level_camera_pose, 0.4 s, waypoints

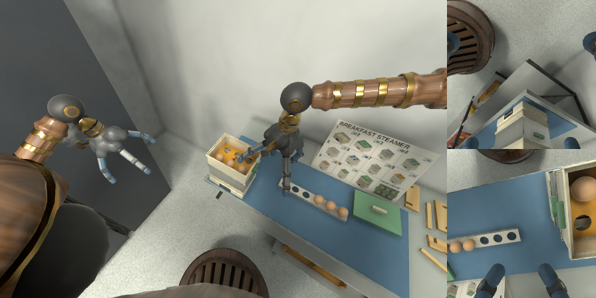R 206 562 368, 4 100 -7, 1 7 100, 169, tips 0 -142 158, 140 0 160, 0 47 179, -47 0 179. L -379 596 404, 27 96 3, -76 20 62, 195, tips 0 110 179, 110 0 179, 0 -110 179, -110 0 179. Base. Camera 1691, 0 79 61, 100 0 0
R552640342504600493501507600169t500500500i500500500m500500500r500500500 L405649351527596503424520562195t500500500i500500500m500500500r500500500 B500500500

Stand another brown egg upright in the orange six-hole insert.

R586648333504600496455505589169
